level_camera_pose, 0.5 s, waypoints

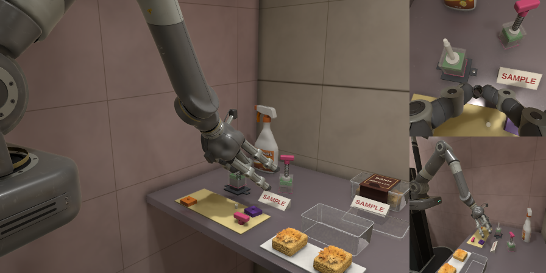R 88 348 918, 39 78 49, 78 0 -63, 9, tips 0 -18 175, 30 106 172, 0 15 178, -30 106 171. Camera 454, -1 26 96, 100 2 0
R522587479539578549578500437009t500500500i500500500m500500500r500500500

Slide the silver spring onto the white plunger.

R523568497536578551581500442000t500508497i500502499m500486494r500495503
